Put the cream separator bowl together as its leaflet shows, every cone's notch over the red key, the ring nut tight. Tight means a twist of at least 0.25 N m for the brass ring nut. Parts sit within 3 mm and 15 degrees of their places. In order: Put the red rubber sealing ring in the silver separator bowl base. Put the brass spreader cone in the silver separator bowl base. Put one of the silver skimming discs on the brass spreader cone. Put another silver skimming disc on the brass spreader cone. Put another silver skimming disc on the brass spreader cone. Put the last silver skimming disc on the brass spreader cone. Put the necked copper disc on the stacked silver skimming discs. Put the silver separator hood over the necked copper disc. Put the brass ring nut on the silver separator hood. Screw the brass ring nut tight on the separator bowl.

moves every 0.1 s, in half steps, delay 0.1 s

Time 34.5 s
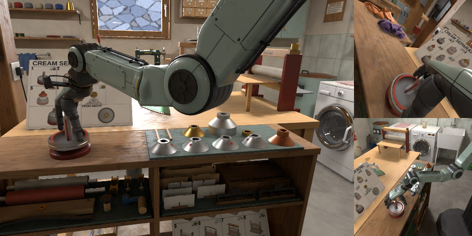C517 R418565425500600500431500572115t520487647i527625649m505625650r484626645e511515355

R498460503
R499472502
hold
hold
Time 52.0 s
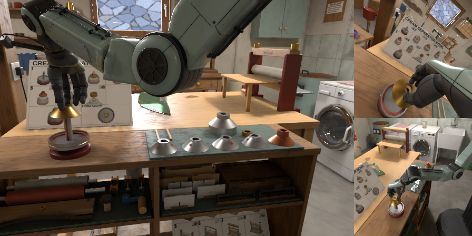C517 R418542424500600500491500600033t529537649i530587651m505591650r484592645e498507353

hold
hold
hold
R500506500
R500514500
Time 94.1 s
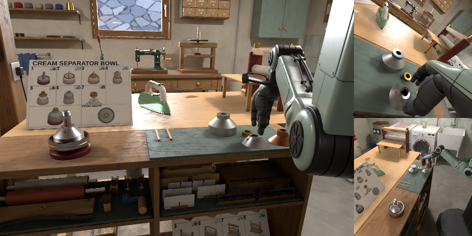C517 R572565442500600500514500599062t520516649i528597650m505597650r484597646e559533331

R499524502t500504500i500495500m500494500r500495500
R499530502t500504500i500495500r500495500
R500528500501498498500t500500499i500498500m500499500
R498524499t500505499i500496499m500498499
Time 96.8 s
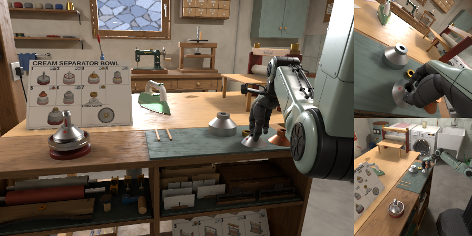C517 R572572443500600500513500599034t529536650i531586651m505591650r484592646e559533329

R500494500
R500484500
R499468502
R500448500
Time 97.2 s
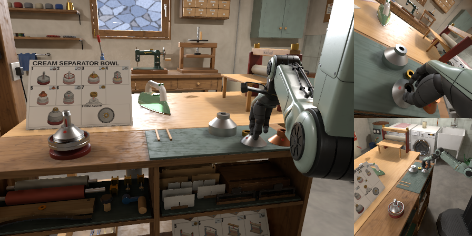C517 R572570443500600500513500599033t529536650i531587651m505591650r484592646e559533330

R497430501500498500500
R488414500500492500500
R473406498498484499500
R447418494498478499500
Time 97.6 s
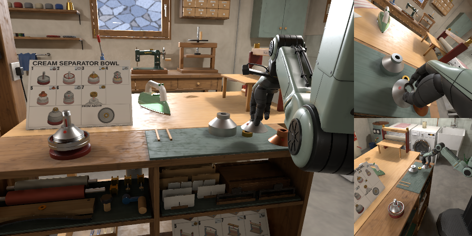C517 R570553442500600501509499600033t529537650i531587651m505591650r484592646e559532336

R422438494499472502500
R404464490499470502500
R395482489498470499500
R392492490498470499500
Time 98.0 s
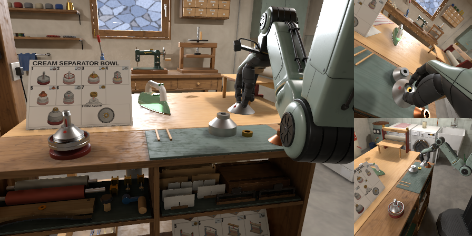C517 R552542441501600500488500599033t529537650i531587651m505591650r484592646e557531340

R392494490499470502500
R393494488501468503500
R393494488501468503500
R392494490499470502500
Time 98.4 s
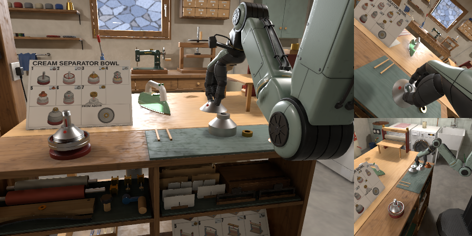C517 R531540439501600500468500595033t529537650i531587651m505591650r484592646e554531341

R391496489499470502500
R391496489499470502500
R392494490499470502500
R392494490501468503500
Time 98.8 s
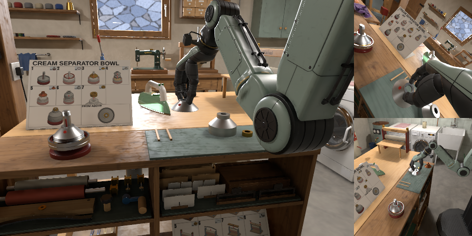C517 R505539436502600500445501584033t529537650i531587651m505591650r484592646e547529347

R393496488501470503500
R393494488499470502500
R392494490499470502500
R392494490501470503500
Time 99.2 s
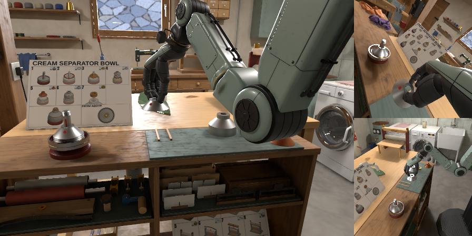C517 R484538434502600500429501571033t529537650i531587651m505591650r484592646e541527352

R391494489501470503500
R392494490501470503500
R393494488501470503500
R393496488499470502500
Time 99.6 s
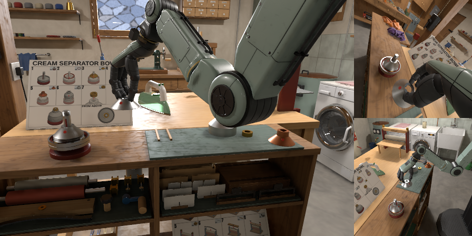C517 R460537432501600500415501553033t529537650i531587651m505591650r484592646e530522359

R392496490499470502500
R392498490501472503500
R392500490501474503500
R401504490501482503500
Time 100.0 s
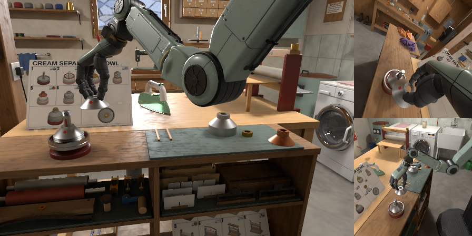C517 R436536430502600500405502532033t529537650i531587651m505591650r484592646e517513365

R416510492501488503500
R447524494
R476534497
R494526499
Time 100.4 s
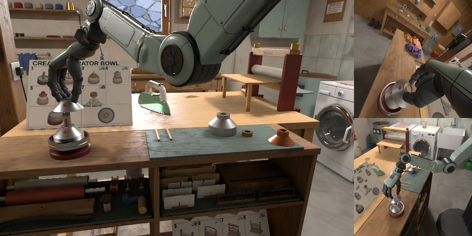C517 R419539428502600500403502523033t529537650i531587651m505591650r484592646e507506369

R500512500501500503500
hold
hold
hold
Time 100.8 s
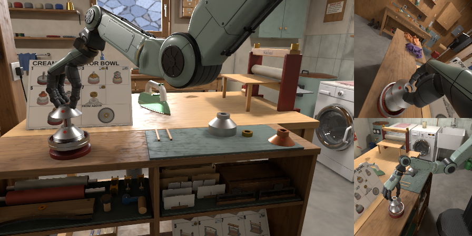C517 R418543428501600500403500522033t529537650i531587651m505591650r484592646e508507368

hold
hold
R501506498500494500500
R500512496500490500500
R499514497
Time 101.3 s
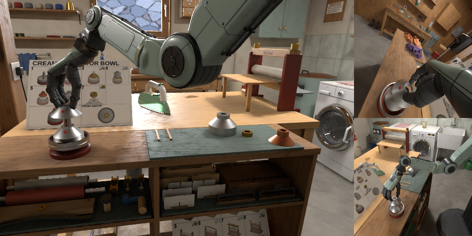C517 R418544428500600500402500520033t529537650i531587651m505591650r484592646e508507368

R500518500
R500522500
R500524500
R500526500
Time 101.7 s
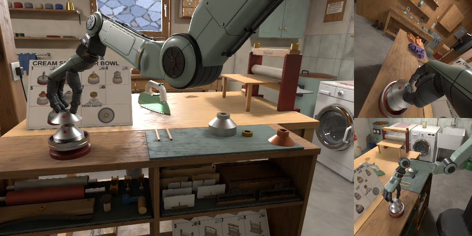C517 R418548428500600500402500518033t530537650i531587651m505591650r484592646e508507368

R500530500
R500532500
R500532500
R500522500
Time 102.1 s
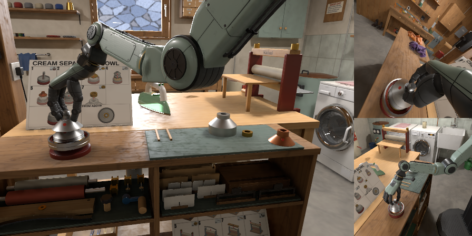C517 R418555428500600500402500518033t530537650i531587651m505591650r484592646e509508367

R500512500
R500504500
hold
hold
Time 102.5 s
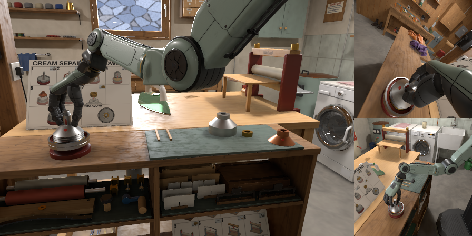C517 R418557427500600500402500518033t530537650i531587651m505591650r484592646e509508367

Rt501506499i499495499
Rt499500500i500499500
Rt500499500i500501500m500501500r500501500
R500498500
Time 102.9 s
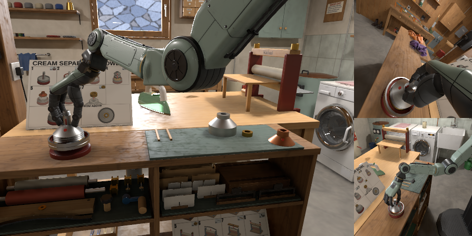C517 R418557427500600500402500518035t529535650i531588651m505591650r484592646e509508367

Rt500499500i500501500m500502500r500502500
R500496500i500501500m500502500r500502500
R500480500t500495500i500505500m500505500r500505500
R503460499t495489499i499506499m500508500r500508500
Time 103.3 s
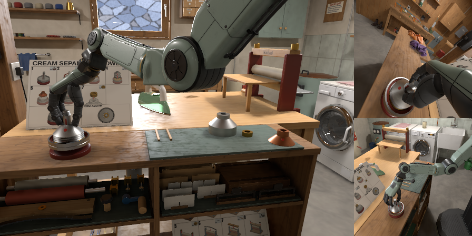C517 R418556427500600500402500518038t529534650i531589651m505593650r484594646e509508367

R511436502t493485499i498508499m500510500r500510500
R526422504t493486499i497507500m500510500r500510500
R558440509500506500500t495491499i498504500m500505500r500505500
R589470511498512499500i499500500m500501500r500501500
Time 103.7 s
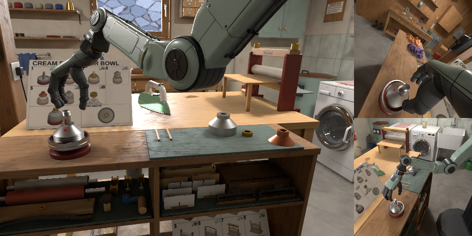C517 R424541428500600501402499520066t522517649i528599650m505606650r484607646e512510367

R604492513498516499500t498499500i500498500m500498500r500498500
R607504512498520499500m500497500r500498500
R607510512498520499500t499500500r500497500
R607510512498522499500m500497500r500497500
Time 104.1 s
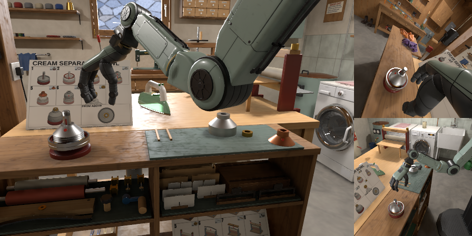C517 R444540431499600501405499532065t520516649i528597650m505603650r484605646e522516364

R608510513499522497500r500497500
R608510513499522497500m500497500r500497500
R608510513498522499500m500497500
R607510515498522499500m500497500r500497500
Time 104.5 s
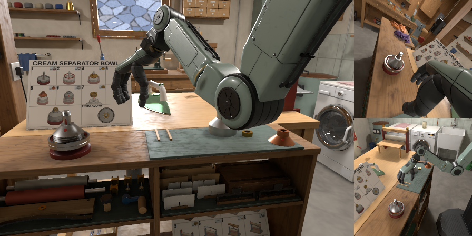C517 R468542433499600501412499548064t520516649i528597650m505600650r484601646e535523357

R607510515499522497500m500497500r500497500
R608508513499522497500
R608508513499522497500
R608510513499522497500
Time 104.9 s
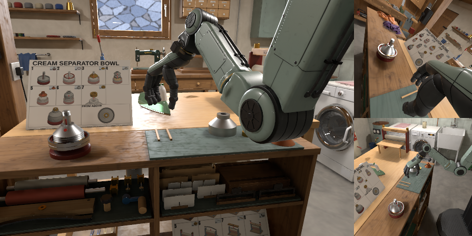C517 R495544436499600501423499563062t520516649i528597650m505597650r484598646e547528350

R607510512499522497500
R606510514499522497500
R607510515498522499500
R608508513498522499500
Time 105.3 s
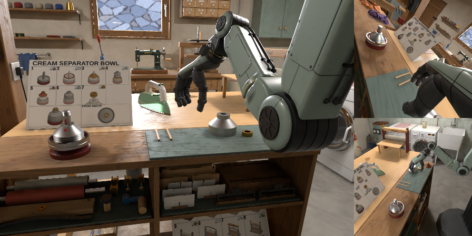C517 R516546439499600500433499574062t520516649i528597650m505597650r484598646e552530346

R608508513499522497500
R608508513501522498500
R606508514501522498500
R606510514499524497500
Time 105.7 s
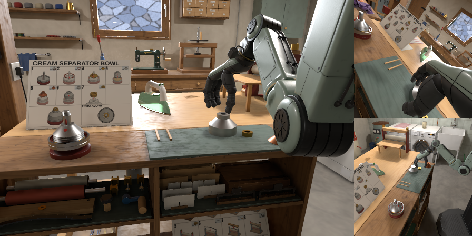C517 R540547441499600500446499584062t520516649i528597650m505597650r484598646e557531343

R608510513499524497500
R608508513499522497500
R607508515499522497500
R606508514501522498500
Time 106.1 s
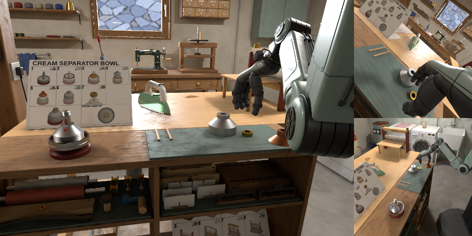C517 R566549444499600500464500593062t520516649i528597650m505597650r484598646e563530344

R606508514501522498500
R604510513501520498500
R600524512499516497500
R591538512499510497500
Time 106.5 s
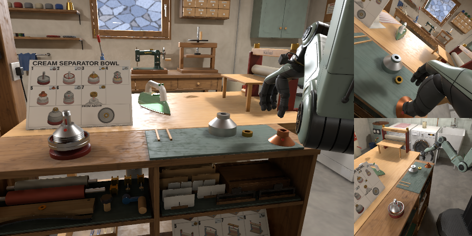C517 R587551447499600500476499597062t520516649i528597650m505597650r484598646e567529346

R560548508500506500500
R529548506
R509532501
R500512500
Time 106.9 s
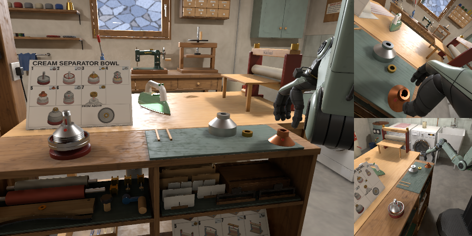C517 R598562448499600500480500598062t519516649i528597650m505597650r484598646e571529347

R498504499
R500502500501500498500
R500500500
hold
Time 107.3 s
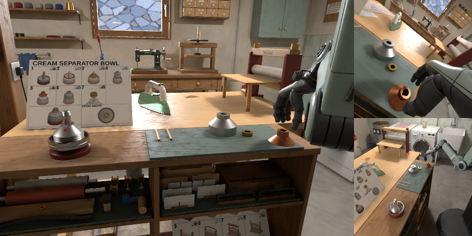C517 R598562448500600500480500598062t519516649i528597650m505597650r484598646e571529346

hold
R499510502t500503500i499496500m500496500r500496500
R499522502t500504500i499495500m500495500r500495500
R500528500t500504500i500495500m500495500r500495500
R500530500t500501500i500499500m500499500
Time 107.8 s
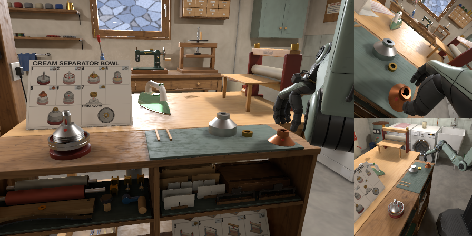C517 R598565448500600500480500598057t520518649i527594650m505593650r484594646e571529346

R500524500t500505499i500496499m500498499
R498516499t500501500i500499500m500499500
R498508499t500501500i500498500m500499500
Ri500501500
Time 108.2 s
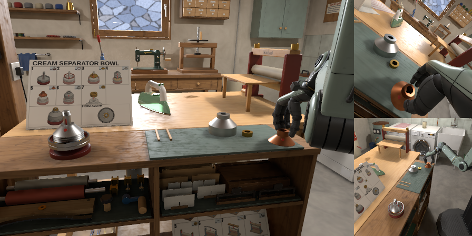C517 R598570448500600500480500598050t520521648i527590650m505591650r484592646e570529345

R500500500
hold
Rt508506500i500496500
R500500500498500499500t506505502i502497501
Rt504510500i502492499
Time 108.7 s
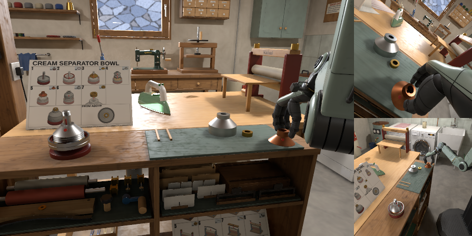C517 R598570448500600500480500598049t522522649i527590650m505591650r484592646e570529345

Rt501511500i501492499
Rt501513499i500492499
Rt502513498i500493498
Rt502514498
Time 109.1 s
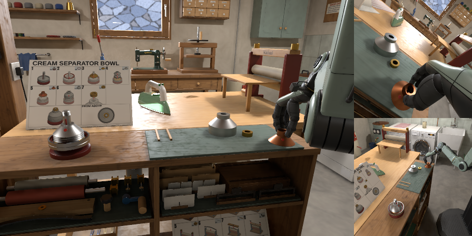C517 R598570448500600499480501598036t526532650i529584650m505591650r484592646e570529345

R500500500t503514498i499492498
hold
Rt503514497
hold
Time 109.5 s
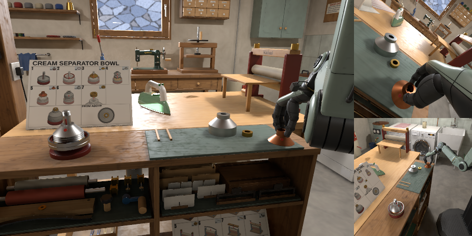C517 R598570448500600499480501598034t527535650i529586650m505591650r484592646e570529345

hold
R500498500
R500494500
R500482500
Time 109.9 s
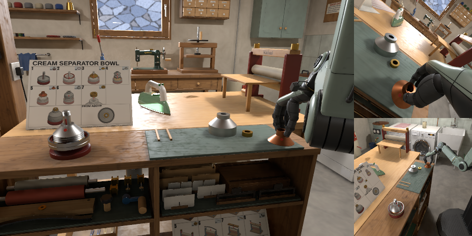C517 R598570448500600499480501598034t528535650i529586650m505591650r484592646e570529345

R500468500
R500446500
R497426501500498500500
R488410500
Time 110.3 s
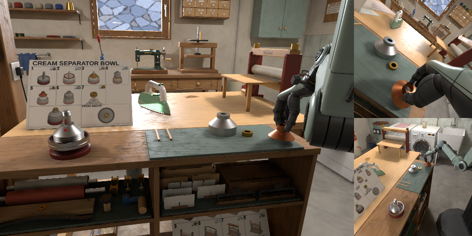C517 R598561448500600500480500598034t529536650i529586650m505590650r484592646e571528347

R473404498500496500500
R444418492499494502500
R418438489499492502500
R401464486499490502500
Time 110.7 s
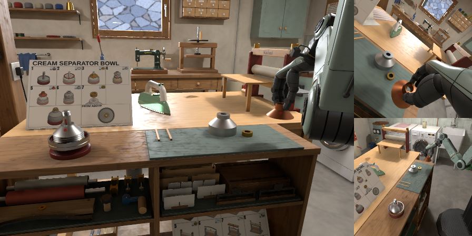C517 R589543447500600500477500597034t529536650i529586650m505590650r484592646e570528350

R394484486499490502500
R393494485499490502500
R393494485500490500500
R393494485500492500500
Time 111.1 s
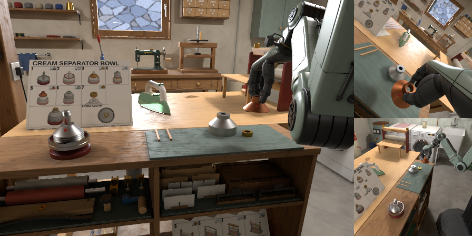C517 R569539445500600500470500595034t529536650i529586650m505590650r484592646e564529348

R393494485499492502500
R392494487501490503500
R392496487501490503500
R393494485499490502500
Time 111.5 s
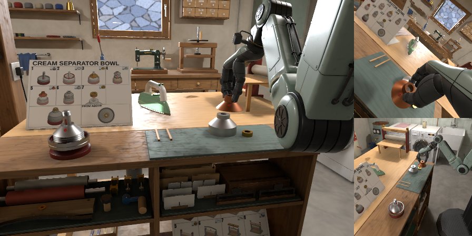C517 R545538442501600500464500593034t529536650i529586650m505590650r484592646e558530345

R394494483499490502500
R394494486501490503500
R394494486501490503500
R394494486500490500500
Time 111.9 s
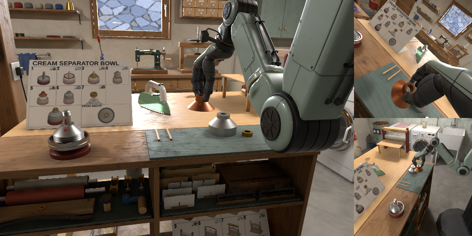C517 R521537439501600500457501590034t529536650i529586650m505590650r484592646e552530345

R393494485500490500500
R393494485501492503500
R394494486501492503500
R394494486501490503500
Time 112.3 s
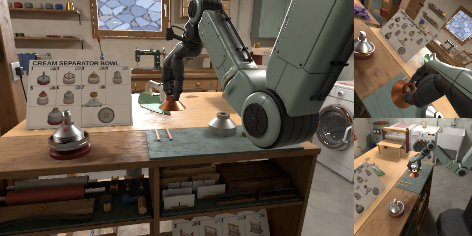C517 R497536436501600500451501587034t529536650i529586650m505590650r484592646e544528348

R393494485501490503500
R394494486499490502500
R393492485499490502500
R393492485501492503500
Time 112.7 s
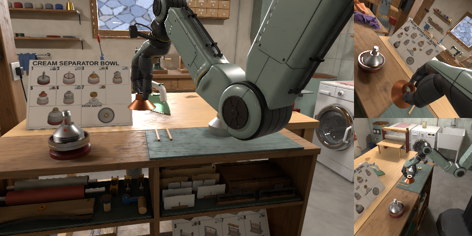C517 R470535433501600499444501583034t529536650i529586650m505590650r484592646e531524353

R394494486502492501500
R395496484502490501500
R394494486501490503500
R394496486501492503500
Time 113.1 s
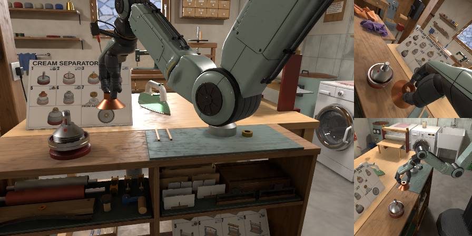C517 R446534429501600500438501579034t529536650i529586650m505590650r484592646e519519356

R396498487501494503500
R403504487501494503500
R417510491
R449522495
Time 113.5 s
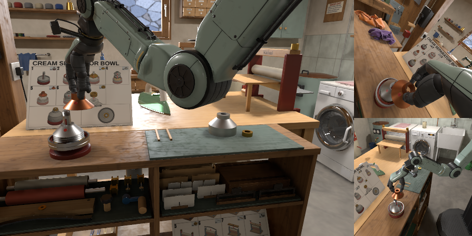C517 R424535427501600499435501576034t529536650i529586650m505590650r484592646e507511358

R479532497
R497524501
R502510501
hold
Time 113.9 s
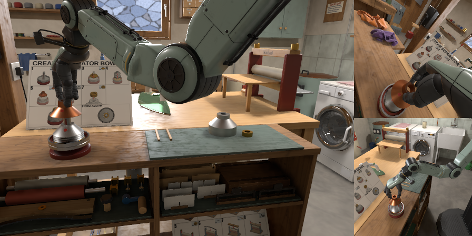C517 R418540426501600500435501576034t529536650i529586650m505590650r484592646e506511358

hold
hold
hold
hold
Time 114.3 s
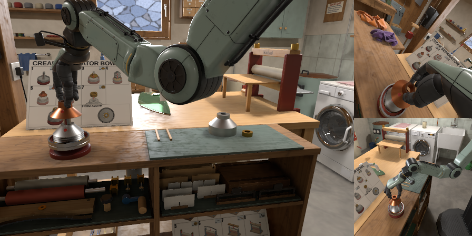C517 R418541426500600500435500576034t529536650i529586650m505590650r484592646e507512357

hold
R500506500500492500500
R499512502500484500500
R501514503
R502516501
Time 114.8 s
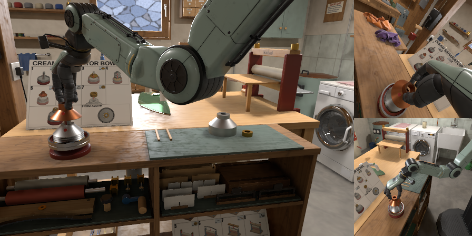C517 R418543426500600500430500571034t529536650i529586650m505590650r484592646e507512358

R501520498
R501522498
R500524500
R499524502
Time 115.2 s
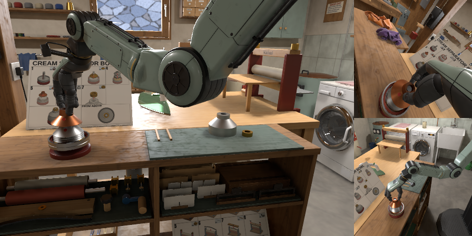C517 R418548426500600500430500571034t529536650i529586650m505590650r484592646e509513357

R502524501
R502522501
R502518501
R502512501
